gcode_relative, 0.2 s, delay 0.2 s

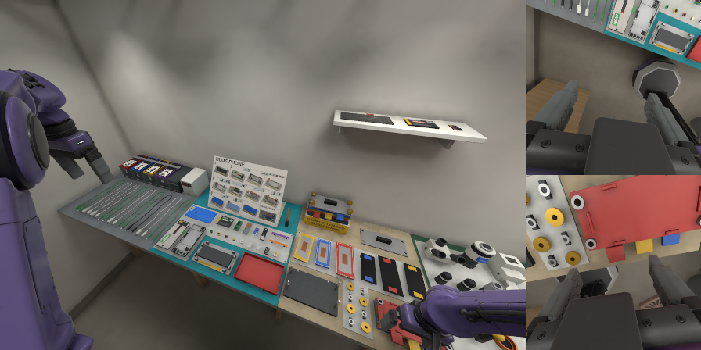R 349 -359 87, 0 0 -100, -17 -99 0, 94. L 416 568 468, 0 0 -100, 0 -100 0, 94. Base. Camera 135 18 765, 78 17 -60, 21 -98 0

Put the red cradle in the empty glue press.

G4 P0
